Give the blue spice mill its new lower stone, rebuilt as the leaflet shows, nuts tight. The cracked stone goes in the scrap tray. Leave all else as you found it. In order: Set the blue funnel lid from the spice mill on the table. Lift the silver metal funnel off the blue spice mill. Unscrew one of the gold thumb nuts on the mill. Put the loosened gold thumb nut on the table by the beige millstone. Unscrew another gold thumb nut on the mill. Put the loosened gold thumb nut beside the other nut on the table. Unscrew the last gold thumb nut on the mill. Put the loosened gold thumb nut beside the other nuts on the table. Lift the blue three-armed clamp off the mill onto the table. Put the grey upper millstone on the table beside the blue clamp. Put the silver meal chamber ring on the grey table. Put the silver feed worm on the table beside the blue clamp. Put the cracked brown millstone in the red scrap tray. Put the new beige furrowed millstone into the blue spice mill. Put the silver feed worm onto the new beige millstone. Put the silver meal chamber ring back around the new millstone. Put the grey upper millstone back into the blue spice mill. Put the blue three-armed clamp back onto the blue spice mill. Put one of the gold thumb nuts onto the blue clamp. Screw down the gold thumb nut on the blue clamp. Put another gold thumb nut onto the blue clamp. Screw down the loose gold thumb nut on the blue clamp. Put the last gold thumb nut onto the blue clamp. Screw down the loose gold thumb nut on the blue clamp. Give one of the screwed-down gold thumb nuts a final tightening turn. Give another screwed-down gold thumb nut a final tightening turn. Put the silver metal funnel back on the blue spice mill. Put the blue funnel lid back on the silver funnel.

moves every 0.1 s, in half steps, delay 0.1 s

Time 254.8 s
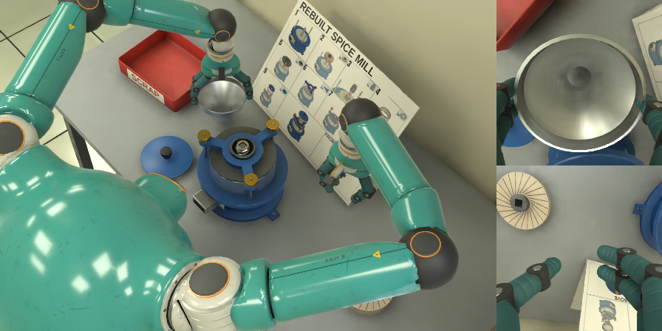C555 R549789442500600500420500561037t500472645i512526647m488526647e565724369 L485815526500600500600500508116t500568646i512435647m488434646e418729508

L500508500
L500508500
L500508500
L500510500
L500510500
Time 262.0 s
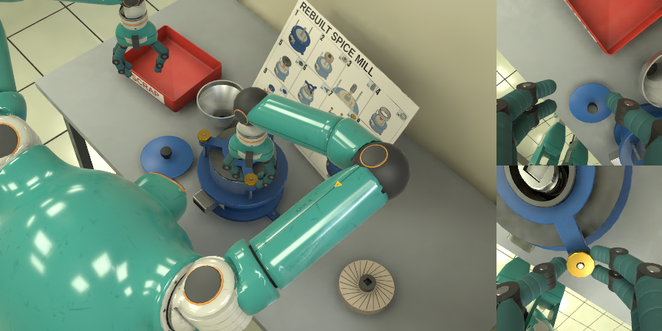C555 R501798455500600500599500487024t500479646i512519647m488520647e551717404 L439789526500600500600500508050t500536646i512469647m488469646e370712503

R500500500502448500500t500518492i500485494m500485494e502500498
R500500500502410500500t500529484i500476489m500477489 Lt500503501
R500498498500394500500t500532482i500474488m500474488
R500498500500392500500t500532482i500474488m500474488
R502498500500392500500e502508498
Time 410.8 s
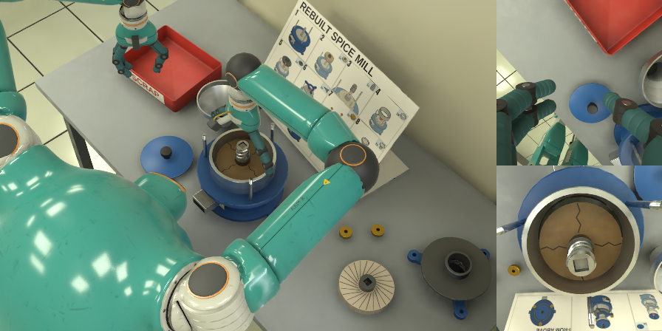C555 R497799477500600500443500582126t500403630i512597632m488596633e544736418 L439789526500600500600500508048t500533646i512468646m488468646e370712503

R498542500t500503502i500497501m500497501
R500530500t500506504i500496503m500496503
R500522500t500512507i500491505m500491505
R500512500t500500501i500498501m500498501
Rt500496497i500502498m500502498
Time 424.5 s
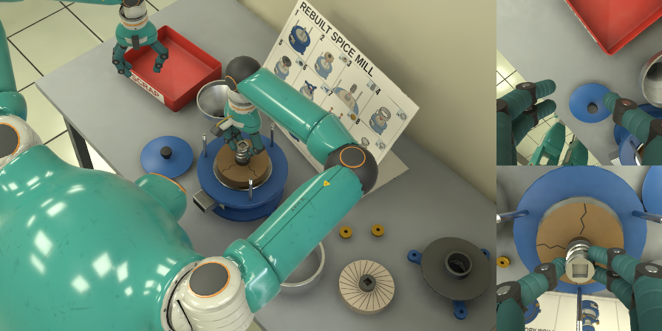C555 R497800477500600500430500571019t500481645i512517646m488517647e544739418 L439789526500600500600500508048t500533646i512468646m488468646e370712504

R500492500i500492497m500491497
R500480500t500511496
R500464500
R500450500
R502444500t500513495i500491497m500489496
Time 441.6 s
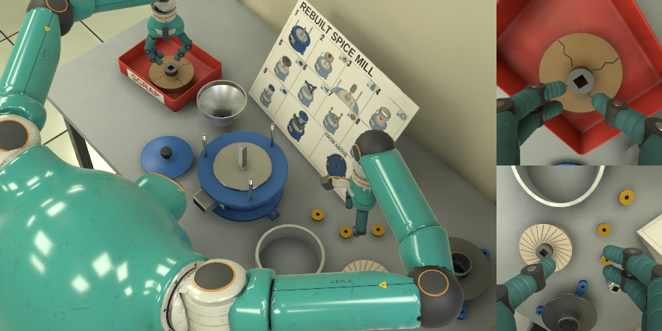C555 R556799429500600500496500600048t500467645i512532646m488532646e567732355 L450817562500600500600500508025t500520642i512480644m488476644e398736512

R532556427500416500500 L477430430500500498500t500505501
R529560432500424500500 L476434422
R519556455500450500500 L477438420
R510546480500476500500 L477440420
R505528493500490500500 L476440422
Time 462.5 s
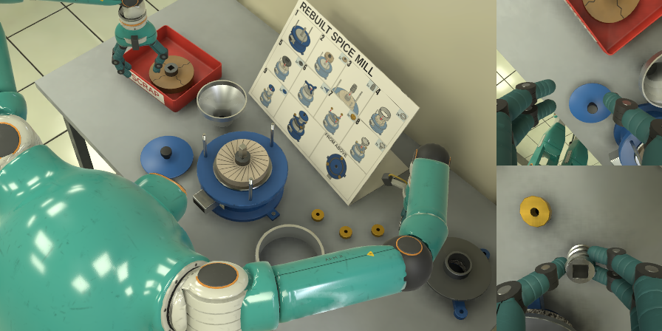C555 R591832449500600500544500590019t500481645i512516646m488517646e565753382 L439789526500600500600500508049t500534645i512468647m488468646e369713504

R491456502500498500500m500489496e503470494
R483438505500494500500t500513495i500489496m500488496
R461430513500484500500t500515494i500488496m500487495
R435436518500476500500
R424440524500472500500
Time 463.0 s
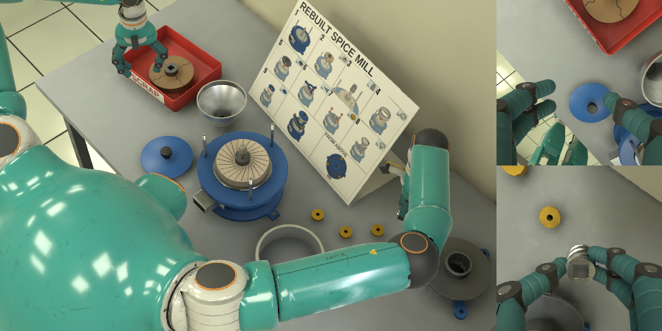C555 R588820450500600500540500591018t500482645i512516646m488517647e566746380 L439789526500600500600500508049t500534645i512468647m488468646e369713504

R420446525500470502500
R418450525498468502500
R416448525500468500500e494470521
R418448525500468500500
R418448525500470502500
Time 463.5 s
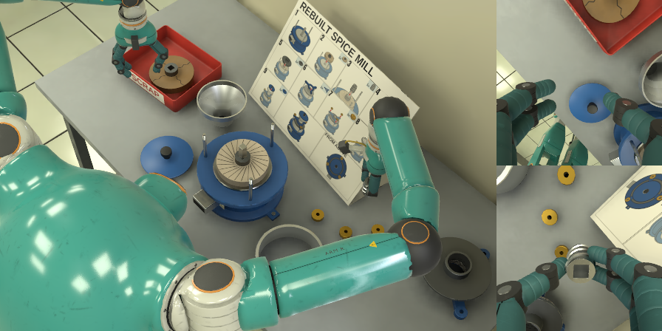C555 R564803457501600500510500599018t500482645i512516646m488517647e565738382 L439789526500600500600500508049t500534645i512468647m488468646e369713504

R417448527500470502500
R420450525500468500500
R418448525500468500500
R416450525500470502500e477472544
R415454526500468502500
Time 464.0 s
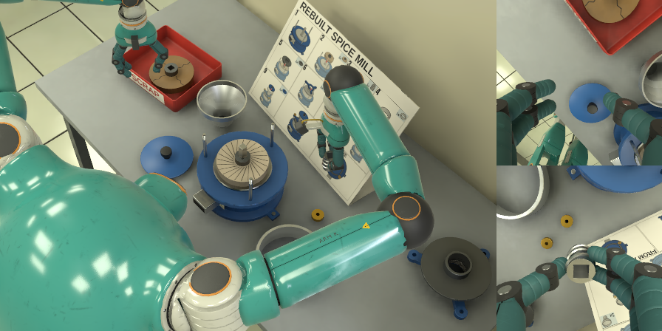C555 R541789464501600500480500598018t500482645i512516646m488517647e561732391 L439789526500600500600500508049t500534645i512468647m488468646e369713504

R413460528500466500500
R409472527500466500500
R409480527500466500500
R409488527500466502500
R409498527500468502500
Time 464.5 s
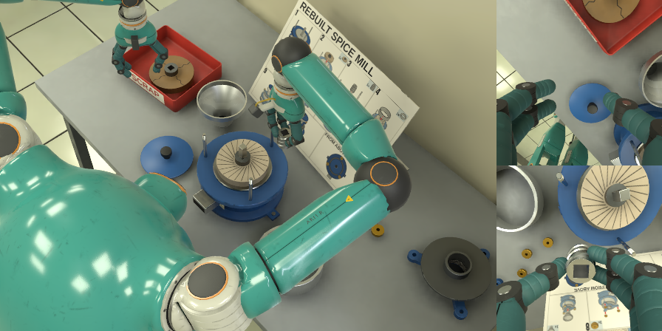C555 R516780471500600500450500586018t500482645i512516646m488517647e553728406 L439789526500600500600500508049t500534645i512468647m488468646e369713504

R418516525500470500500e460502551
R433532522500474500500e466508540
R461542513
R489540504502496500500
R498528498
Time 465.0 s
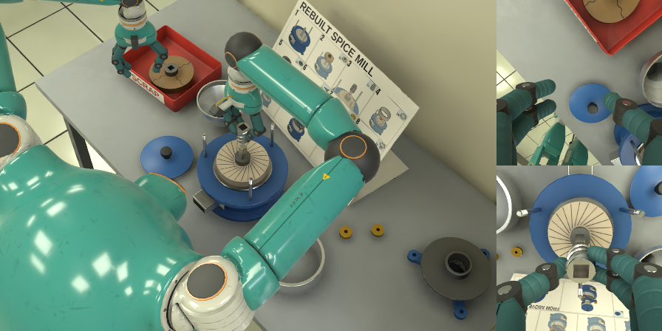C555 R497785477500600499430501572018t500482645i512516646m488517647e543730418 L439789526500600500600500508049t500534645i512468647m488468646e369713504

hold
hold
hold
R500500500
R502504500
R502506498
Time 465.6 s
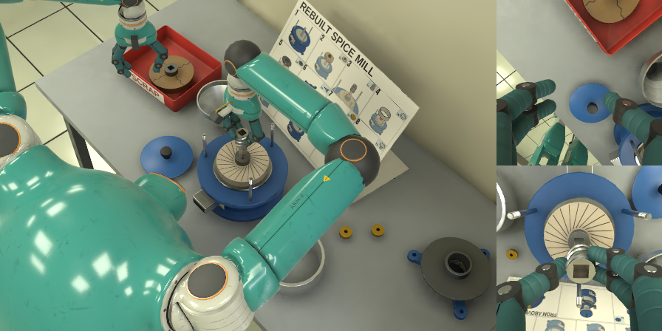C555 R497789477500600500430500571018t500482645i512516646m488517647e543732418 L439789526500600500600500508049t500534645i512468647m488468646e369713504

R500508498
R500510498
R500510500
R500510500
R500510500
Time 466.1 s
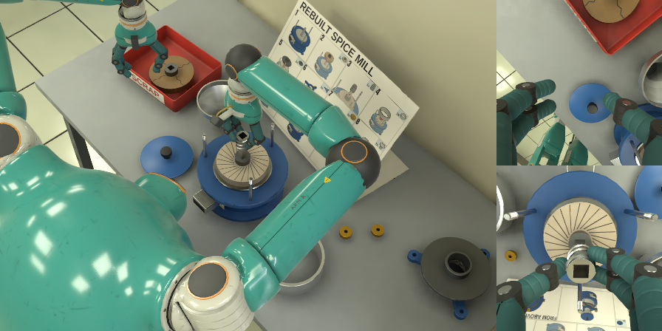C555 R497791477500600500430500571018t500482645i512516646m488517647e544733418 L439789526500600500600500508049t500534645i512468647m488468646e369713504

R500510500
R500508500
R500508500
R500510500
R500510500
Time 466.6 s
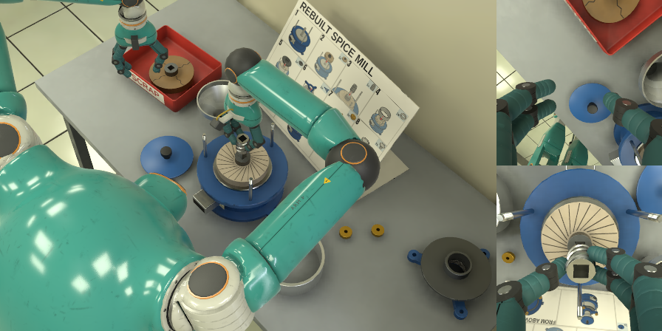C555 R497794477500600500430500571018t500482645i512516646m488517647e544735418 L439789526500600500600500508049t500534645i512468647m488468646e369713504

R500508500
R500508498
R500510498
R500510500
R500510500
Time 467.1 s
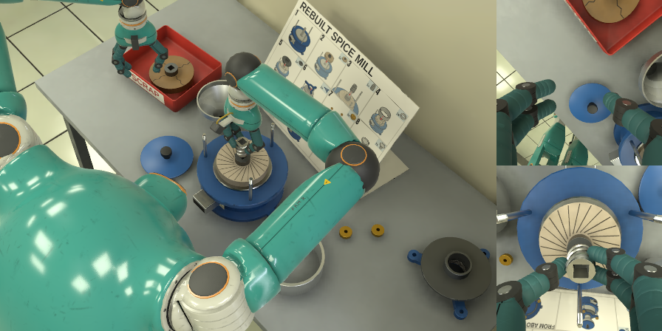C555 R497797477500600500430500571018t500482645i512516646m488517646e544737418 L439789526500600500600500508049t500534645i512468647m488468646e369713504

R500510500
R500510500
R500508500
R500504500
hold
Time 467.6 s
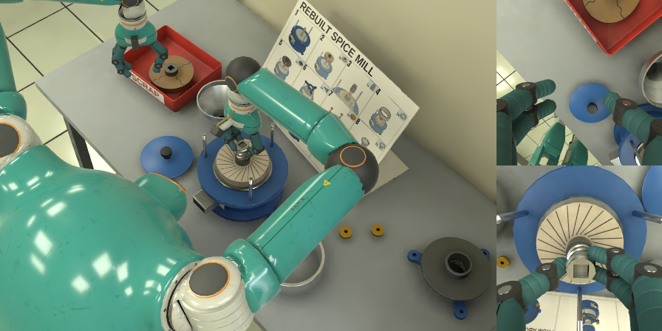C555 R497800477500600500430500571018t500482645i512516646m488517647e544738418 L439789526500600500600500508049t500534645i512468647m488468646e369713504

hold
R500502500500498500500t500508497i500494498m500493498
Rt500501500i500499500m500499500
R500500500t500498500i500502500m500502500
R500496500t500498500i500503500m500503500
R500480500t500497500i500504500m500504500
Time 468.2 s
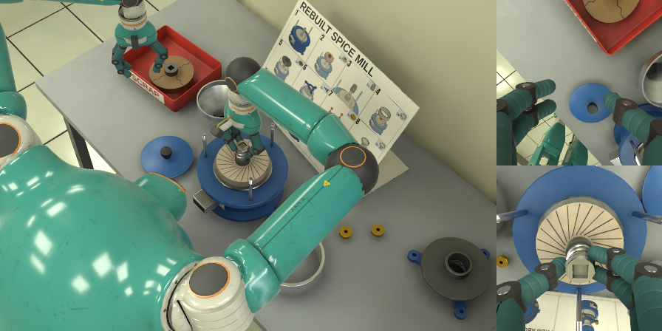C555 R497800477500600500429500571020t500480645i512517647m488518647e544738418 L439789526500600500600500508049t500534645i512468647m488468646e369713504

R500460498t500492500i500509500m500509500
R506442489t500484500i500517500m500516500
R513438476t500478500i500523500m500522500
R524454450t500474500i500527500m500526500e532468459
R537474426t500473500i500528500m500528500e549476438
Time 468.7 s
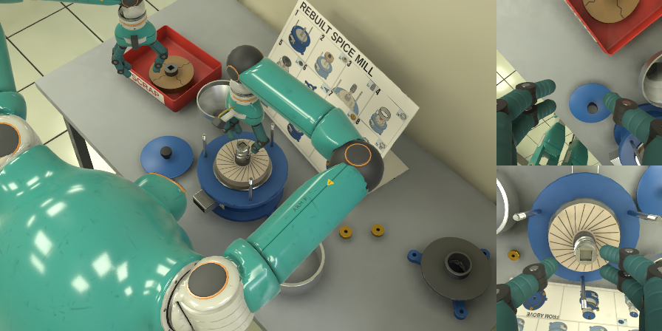C555 R498790475500600500429500571043t500469646i512529647m488529647e546733416 L439789526500600500600500508049t500534645i512468647m488468646e369713504

R545490413t500471500i500526500m500526500e553490425
R546496411t500474498i500528497m500528497e550496418
R544500411t500474493i500528492m500528492e545496415
R544502411t500475487i500528487m500528487e540496410
R543502413t500482489i500519489m500519489
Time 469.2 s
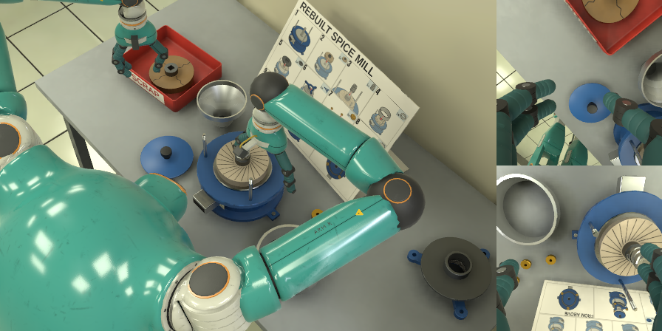C555 R509785454500600501429499571126t500427645i512570646m488570647e559729394 L439789526500600500600500508049t500534645i512468647m488468646e369713504

R543504413t500488492
R541522416
R537542426t500499499
R524566452t500501500
R513586476t500501500
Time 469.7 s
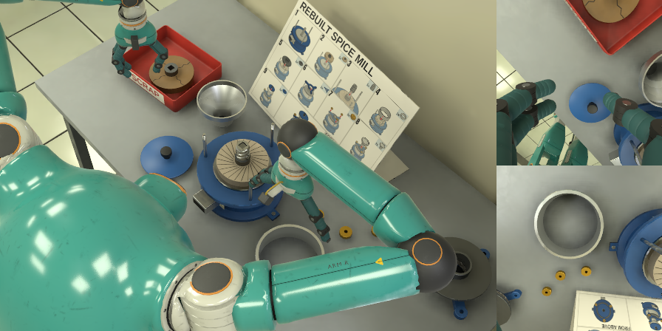C555 R521790428500600501429499571126t500405633i512593634m488593634e567730368 L439789526500600500600500508049t500534645i512468647m488468646e369713504

R504596491
R500590500
R500574502e500536510
R500552500
R500528498
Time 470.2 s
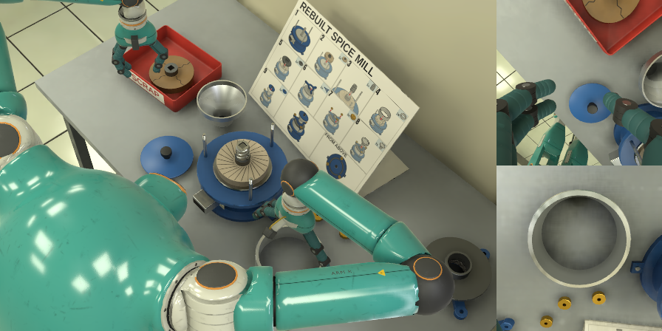C555 R523812425500600500429500571126t500406633i512593634m488593634e568742367 L439789526500600500600500508049t500534645i512468647m488468646e369713504

hold
hold
hold
hold
R500520502
R500540502
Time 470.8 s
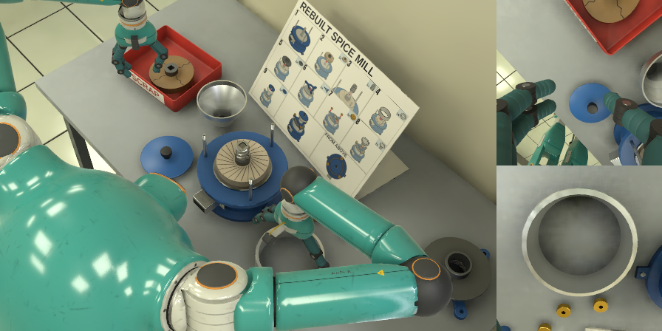C555 R523817425500600500429500571126t500406633i512593634m488593634e568744367 L439789526500600500600500508049t500534645i512468647m488468646e369713504

R500544500
R500536500
R498528500
R500522500
R500514500
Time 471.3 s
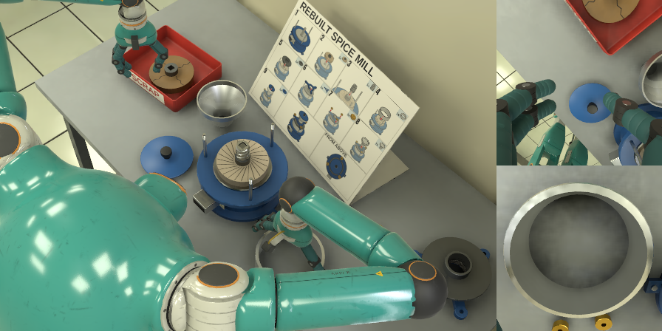C555 R523827425500600500429500571126t500406633i512593634m488593634e567750368 L439789526500600500600500508049t500534645i512468647m488468646e369713504

R500504500
hold
hold
Rt500505504i500495503m500496502
hold
Rt500505504m500496503
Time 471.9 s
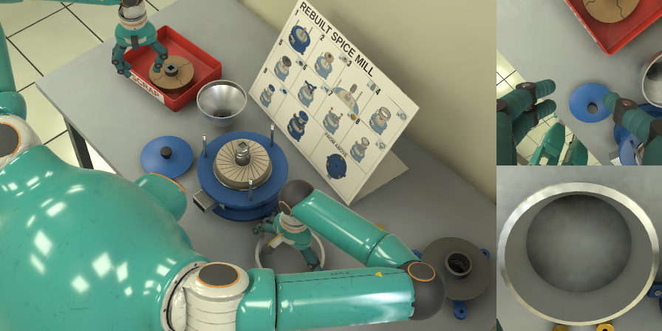C555 R523829425500600500429500571126t500408634i512591635m488592635e567751368 L439789526500600500600500508049t500534645i512468647m488468646e369713504

Rt500506504i500495504m500495504
Rt500506504
Rt500505504i500496503m500494504
Rt500504503i500495504m500494504
Rt500500499i500495504m500494504
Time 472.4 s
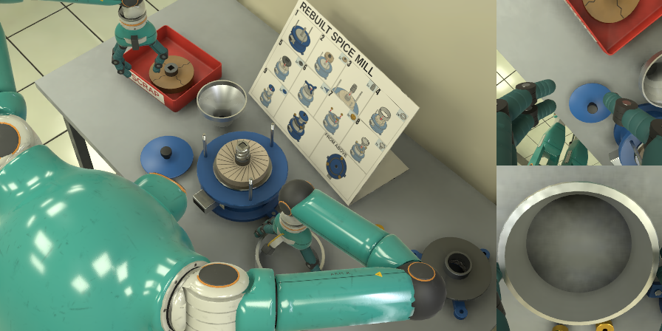C555 R523829425500600500429500571126t500415640i512585640m488585640e567751368 L439789526500600500600500508049t500534645i512468647m488468646e369713504

Rt500500499i500494503m500495503
Rt500499499m500499500
Rt500509505i500493503m500494502
Rt500519509i500488505m500488505
Rt500526510i500483507m500483507
Ri500482507
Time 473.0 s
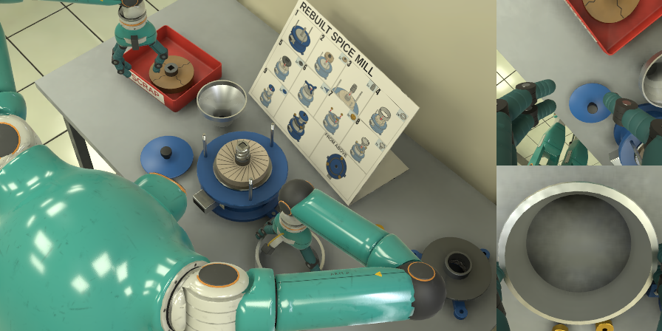C555 R523829425500600500429500571126t500417641i512581643m488581642e567751368 L439789526500600500600500508049t500534645i512468647m488468646e369713504

R500496500m500483506
R500486500
R500462502
R502434502500500500500
R500412500
R500398500
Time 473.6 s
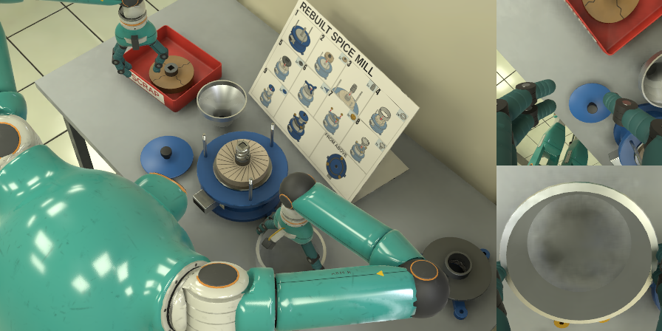C555 R523821425500600500429500571126t500418641i512581643m488581643e568746367 L439789526500600500600500508049t500534645i512468647m488468646e369713504

R500394502e497436493
R499394504500502500500e495438495
R493400517500504500500e493450513
R483410537498504500500e490460543
R470432561498506500500e486474575
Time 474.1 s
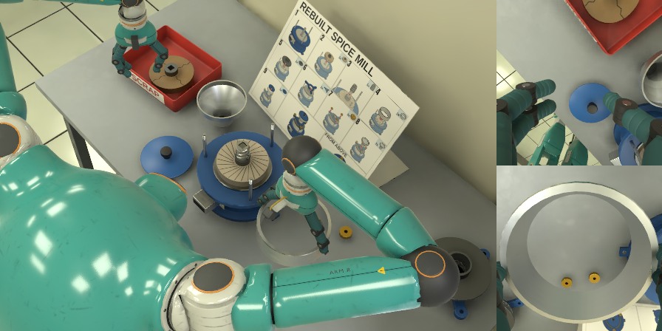C555 R522793427500600501430500572126t500418641i512581643m488581643e567730366 L439789526500600500600500508049t500534645i512468647m488468646e369713504

R460462582500508500500e479488596
R454484593500508502500e473500609
R453490597500508500500e465500605
R451488596500508498500e456498600
R452484593502508500500e450494590
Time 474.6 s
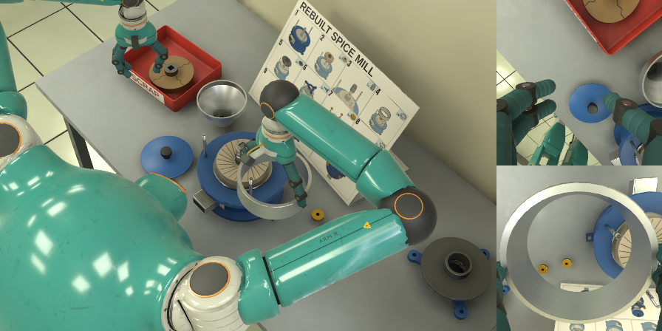C555 R511783449500600499435501576126t500418641i512581643m488581643e560727392 L439790526500600500600500508049t500534645i512468647m488468646e369713504

R454482593502510500500e447492584
R453480595502510500500e440492580
R460496580502506500500e447500565
R473528554502504498500e465514542
R487556526e486530522
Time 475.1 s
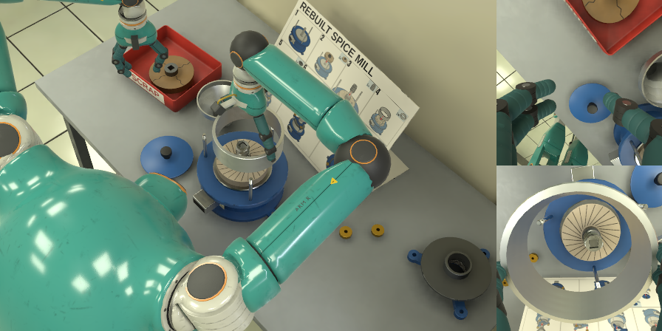C555 R499779472500600499442501581126t500418641i512581643m488581642e545726415 L439789526500600500600500508049t500534645i512468647m488468646e369713504

R496560509e498532508
R502558500e504530501
R500562498e506534499
R498556500e504530501
R498554498e502530500
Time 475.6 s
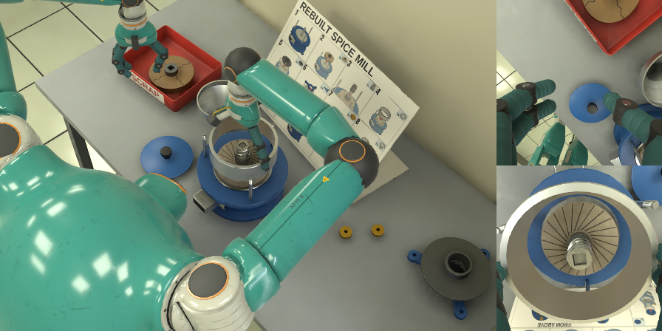C555 R497794477500600499443501582126t500418641i512581643m488581643e543735418 L439789526500600500600500508049t500534645i512468647m488468646e369713504

R500536498e502522500
R500512500e500506498
R500502500
hold
hold
